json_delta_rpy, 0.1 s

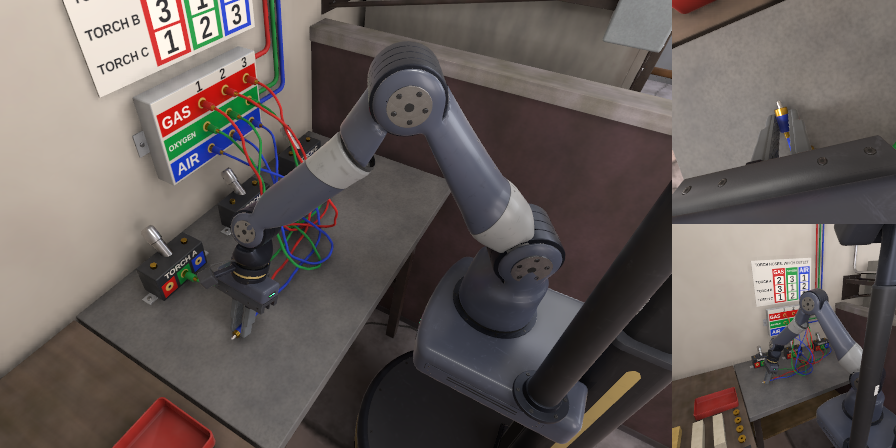R 466 301 29, 0 36 -93, 100 -4 -1, 15. Base. Camera 88 620 748, 35 -63 -69, -86 -51 3

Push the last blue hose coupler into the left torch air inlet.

{"arm": {"position": {"x": 6.1, "y": -5.0, "z": 10.1}, "rotation": {"roll": 0.0, "pitch": 0.0, "yaw": -4.9}, "grip": 0.00}}
